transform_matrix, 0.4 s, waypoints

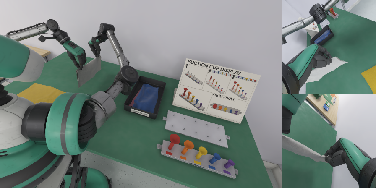R 675 -141 171, 14 -5 -99, 46 89 2, 0, tips 14 34 124, 22 47 124, 4 44 124, -13 47 121, -28 49 109. L 495 -77 177, 0 -2 -100, 32 95 -1, 0, tips 16 -50 123, 21 -64 125, 5 -45 125, -12 -49 121, -28 -52 110. Base. Camera -195 -363 619, 74 -10 -67, -4 -99 11
right matrix: -0.878 0.458 0.139 0.675 0.457 0.888 -0.046 -0.141 -0.145 0.023 -0.989 0.171; gripper: 0.000; thumb: 0.014 0.034 0.124; index: 0.022 0.047 0.124; middle: 0.004 0.044 0.124; ring: -0.013 0.047 0.121; little: -0.028 0.049 0.109
left matrix: -0.947 0.323 0.000 0.495 0.323 0.946 -0.016 -0.077 -0.005 -0.015 -1.000 0.177; gripper: 0.000; thumb: 0.016 -0.050 0.123; index: 0.021 -0.064 0.125; middle: 0.005 -0.045 0.125; ring: -0.012 -0.049 0.121; little: -0.028 -0.052 0.110
base: 0.000 0.000 0.000

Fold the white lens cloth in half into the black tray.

right matrix: -0.878 0.458 0.140 0.674 0.457 0.888 -0.044 -0.143 -0.144 0.025 -0.989 0.171; thumb: 0.016 0.042 0.123; index: 0.021 0.042 0.123; middle: 0.004 0.045 0.125; little: -0.027 0.049 0.109
left matrix: -0.946 0.323 0.000 0.495 0.323 0.946 -0.013 -0.079 -0.004 -0.012 -1.000 0.177; thumb: 0.017 -0.063 0.118; index: 0.021 -0.057 0.123; middle: 0.005 -0.042 0.123; ring: -0.012 -0.050 0.121
base: -0.031 -0.093 -0.003
